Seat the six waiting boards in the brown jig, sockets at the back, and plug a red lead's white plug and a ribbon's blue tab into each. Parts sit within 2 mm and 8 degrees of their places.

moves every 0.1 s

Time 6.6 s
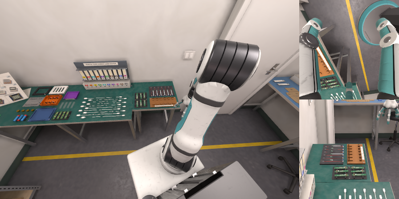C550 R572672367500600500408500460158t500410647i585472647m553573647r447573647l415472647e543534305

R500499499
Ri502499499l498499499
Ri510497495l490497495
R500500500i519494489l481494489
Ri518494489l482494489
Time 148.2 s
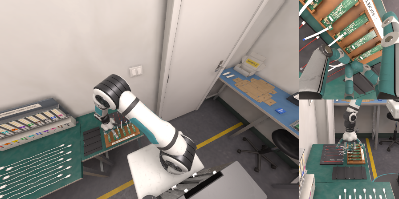C550 R419714343500600500409500460009t500488634i596469642m508510634r492510634l407469643e469567314

hold
R502505498
R503512495
R503516493
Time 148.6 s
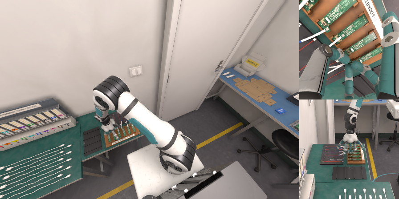C550 R420718342500600500408500460009t500488634i596469642m508510634r492510634l407469643e468568315

R504516493
R504513493
R504511493
R503509495
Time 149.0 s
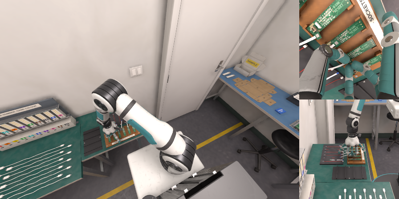C550 R421724339500600500408500460009t500488634i596469642m508510634r492510634l407469643e465572315

R502507497
hold
R502500499
hold
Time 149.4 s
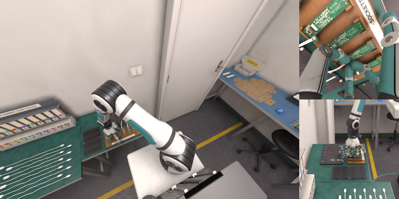C550 R421726339500600500408500460009t500488634i596469642m508510634r492510634l407469643e464574315

R501499500
hold
hold
hold
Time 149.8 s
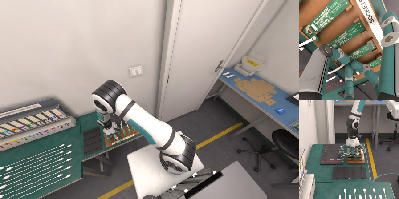C550 R421726339500600500408500460009t500488634i596469642m508510634r492510634l407469643e464574315

Rt500504497r502497497
Rt500501499m499499499r501499499
Rt500499500m500501500r500501500
Rm501501500
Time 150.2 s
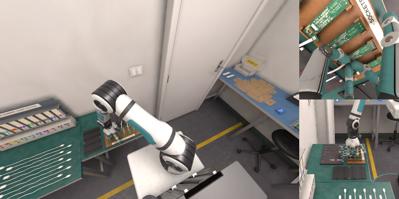C550 R421726339500600500408500460010t500487634i596469642m508511634r492511633l407469643e464574315

Rt500499500r499501500
Rt500496500i507498495m502503500r498503500l492498495
Rt500496499i511497492m502503499r498503499l487496492
Ri511496492l487496491
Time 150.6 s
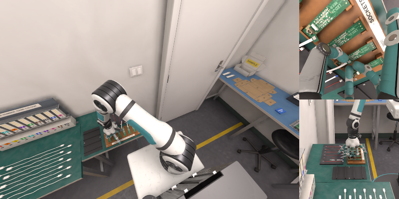C550 R421726339500600500408500460017t500484633i603467637m510513633r491513633l397466638e464574315

Ri510497492l489497492
Ri507498494l496499496
Ri505498496l496499496
Rl496499497
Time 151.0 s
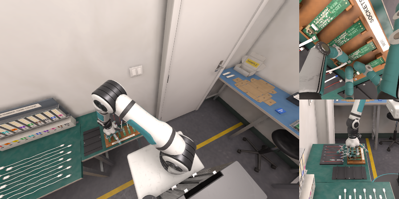C550 R421726339500600500408500460018t500483633i611464631m510514633r490514633l394466635e464574315

hold
hold
R501492499l496498497
R501483500l496498496
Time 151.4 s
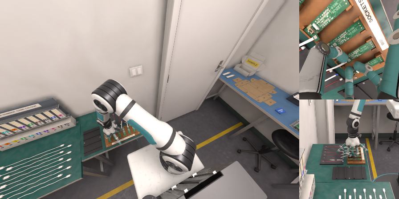C550 R421725339500600500408500460018t500483633i612463629m510514633r490514633l391465632e465573315

R500475501
R497472506
R485480524
R471491544
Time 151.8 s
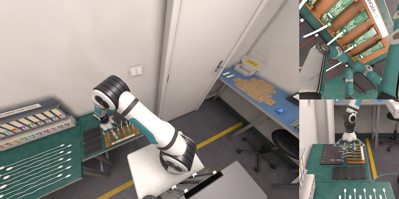C550 R416714347500600500408500460018t500483633i612463629m510514633r490514633l388463630e468568315

R465498553
R464501553
R467504548
R472510542
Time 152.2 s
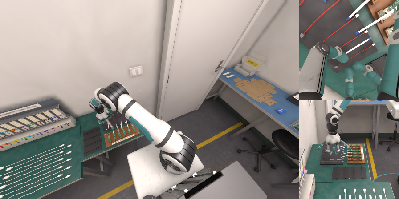C550 R400716369501600499408500460018t500483633i612463629m510514633r490514633l388463630e464584324

R483519526
R495526509
R500517501
hold
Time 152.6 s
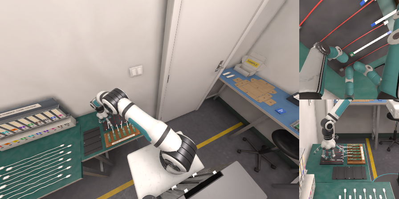C550 R398725373501600499408500460018t500483633i612463629m510514633r490514633l388463629e462597328

R501499499
hold
R501499499
hold
R501498499
R501497499
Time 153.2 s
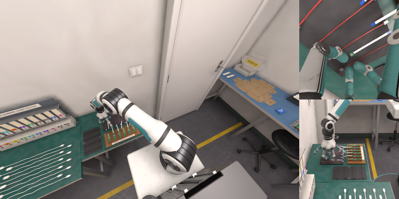C550 R397725373500600500408500460018t500483633i612463629m510514633r490514633l388463629e462597328

hold
hold
hold
R502504498
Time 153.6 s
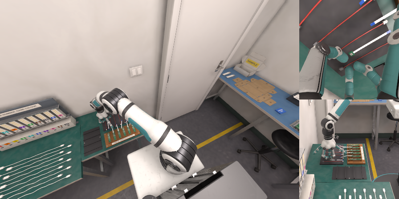C550 R397724373500600500408500460018t500483633i612463629m510514633r490514633l388463629e462596327

R502508496500499500500
R502509495
R502507496500499500500
R503506497
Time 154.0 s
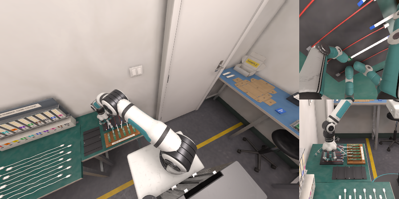C550 R398728372500600500409500458018t500483633i612463629m510514633r490514633l388463629e461599327

R502504499
R501503500
R501502500
hold
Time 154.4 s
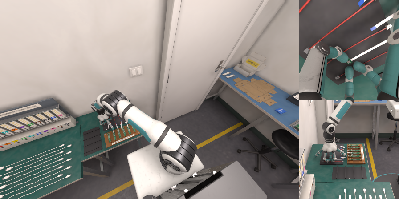C550 R398730372500600500409500458018t500483633i612463629m510514632r490514632l388463629e461600327

Rt500502500m499499500r501499500
Rt500505500m497496500r503496500
hold
Rt500505500m497496500r503496500
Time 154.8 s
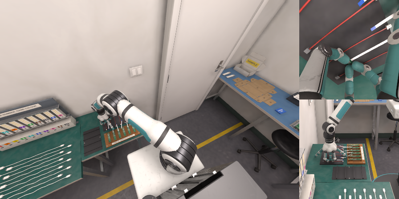C550 R398730372500600500409500458010t500488633i612463629m508511633r493511633l388463629e461600328

Rt500505500m497496500r503496500
Rt500502499m499499499r501499499
Rt500505497i497501502m497496497r502496497l503501503
Rt500505496i494502505r503495496l506502505
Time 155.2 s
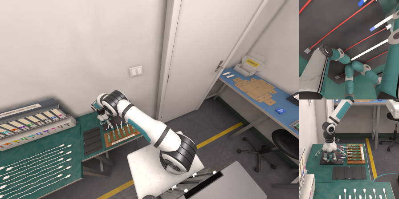C550 R398730372500600500409500458010t500488634i610464631m508511634r493511633l389464631e461600328

Ri494502505l506502505
Ri494502505l506502505
Ri494502505l506502505
Ri494502504l506502505
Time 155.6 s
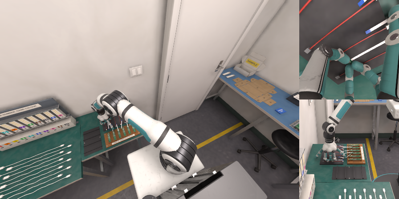C550 R398730372500600500409500458009t500488634i603466637m508511634r493511633l396466637e461600328

Ri494502504l505502504
Ri494502504l502501501
Ri494502504l499500499
Rl499500499
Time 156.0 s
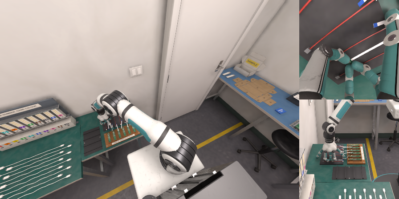C550 R398730372500600500409500458009t500488634i599468640m508511634r493511633l400467639e461600328

R501499499l503501501
R501496499
R501488500l505501503
R501475500l505501503
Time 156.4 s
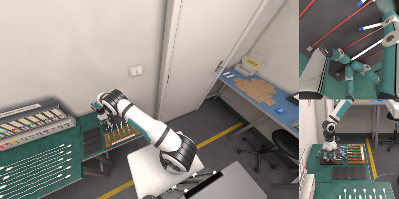C550 R398727371500600500409500458009t500488634i596469642m508511634r493511634l404468641e461598327

R501466499500501501500
R501461499500503501500
R503464496500510500500
R505472490500526499500
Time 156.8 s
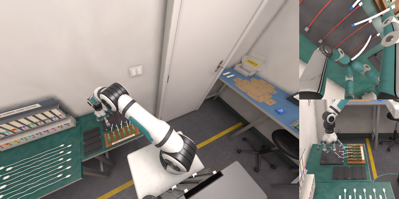C550 R398711370500600500404500471009t500488634i595469643m508511634r493511634l407469643e464586325

R507481484500540499500
R508488481500546500500
R508493481499548500500
R508496481499549500500
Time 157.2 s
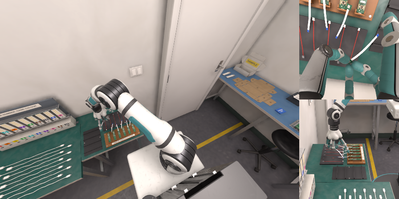C550 R401707362500600500408500540009t500488634i595469643m508511634r493511634l407469643e466577321

R508496482500549500500
R507496482500549500500
R507498482500549500500
R507499483499548500500
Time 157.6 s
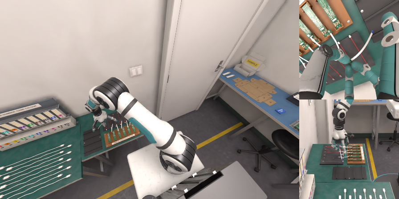C550 R404706355500600500461500592009t500488634i595469643m508511634r493511634l407469643e467572317

R507499484500549500500
R506499485500549500500
R506500485500549500500
R506502485500549500500
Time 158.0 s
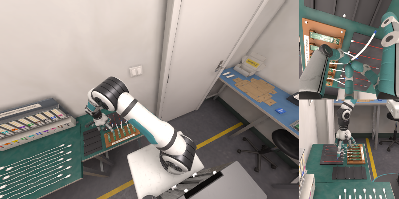C550 R406707348500600500535500594009t500488634i595469643m508511634r493511634l407469643e467569314

R506502485500549500500
R506503485500549500500
R507507485500544500500
R508515485500532500500
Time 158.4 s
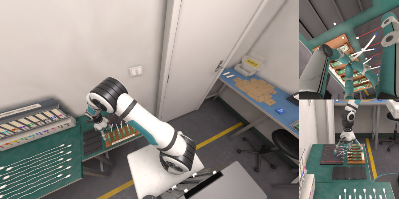C550 R408710342500600500586500551009t500488634i595469643m508511634r493511634l407469643e467568312

R507519488500519500500
R504511493500508501500
hold
R501498499500500500500
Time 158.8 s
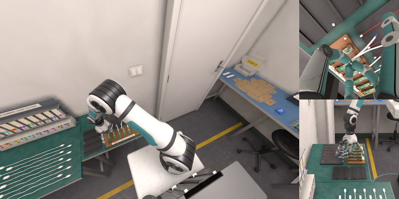C550 R410714339500600500592500540009t500488634i595469643m508511634r493511634l407469643e465570311

R501499500
hold
hold
hold
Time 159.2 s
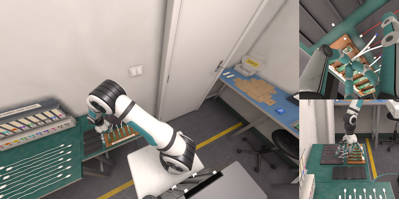C550 R410714339500600500592500540009t500488634i595469643m508511634r493511634l407469643e465570311

hold
R503507497
R504515494
R504516493
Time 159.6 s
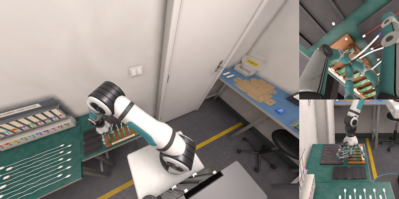C550 R410718338500600500592500540009t500488634i595469643m508511634r493511634l407469643e464572312

R504514493
R505513493
R504511493
R503508495
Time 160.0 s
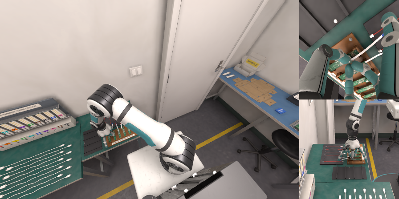C550 R412725335500600500592500540009t500488634i595469643m508511634r493511634l407469643e461575311

R502506497
hold
hold
hold
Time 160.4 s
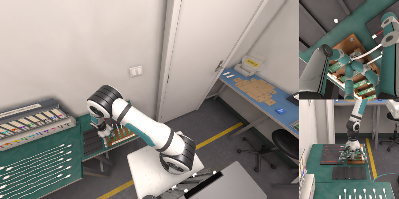C550 R412726334500600500592500540009t500488634i595469643m508511634r493511634l407469643e461576311

hold
hold
hold
Ri499500500r503496497
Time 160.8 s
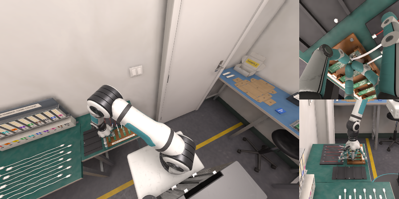C550 R412726334500600500592500540009t500488634i595469643m508511634r493511634l407469643e461576311

Rt500502499m499498499r501498499
Rt500499500i501500500m500501500r499500500
Ri501500500r500501500
Rt500499500m501501500r499501500
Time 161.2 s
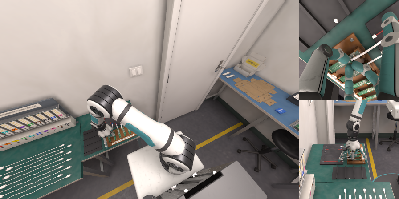C550 R412726334500600500592500540010t500487634i595469643m508511634r492511634l407469643e461576311

Rt500497500i506498496m502502500r498503500l493498496
Rt500495499i511496492m502503499r498503499l487496492
Rt500496499i512496492l487496491
Rt500498499i511496491l490497492
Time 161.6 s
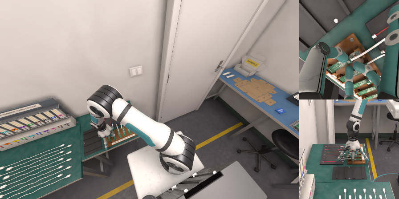C550 R412726334500600500592500540018t500483633i606465635m510514633r490514633l395465636e461576311

Ri508498494l493498494
Rl491498492
Ri503499497l493498494
hold
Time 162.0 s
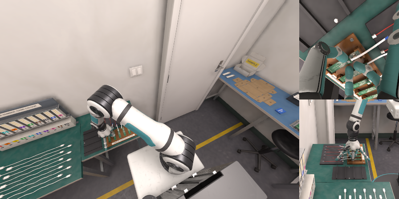C550 R412726334500600500592500540018t500483633i612464630m510514633r490514633l388464630e461576311

hold
R501493500
R501486500
R501477500
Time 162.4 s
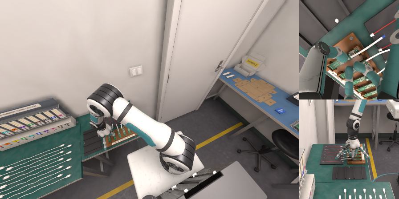C550 R412723334500600500592500540018t500483633i612463629m510514633r490514633l387463629e462574311

R502471500500498500500
R503472502500487500500
R505477505500473500500
R506486508500462500500
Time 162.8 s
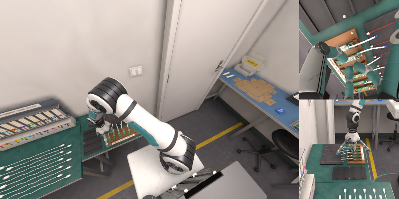C550 R413711336500600500576500565018t500483633i613463629m510514633r490514633l387463629e467566309

R507493510500455500500
R507497510500453500500
R507497510500452500500
R507498510500452500500
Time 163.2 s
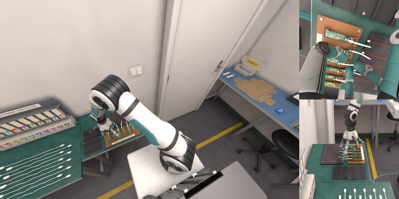C550 R415710341500600500514500599018t500483633i613463629m510514633r490514633l387463629e469565312

R507498510500452500500
R507498509500452500500
R507498510500452500500
R508498510500452500500
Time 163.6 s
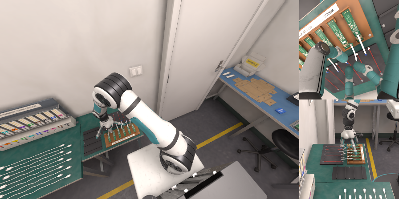C550 R418710345500600499444501583018t500483633i613463629m510514633r490514633l387463629e470565314

R507498509500455500500
R504498505501473500500
R502498501501491501500
hold
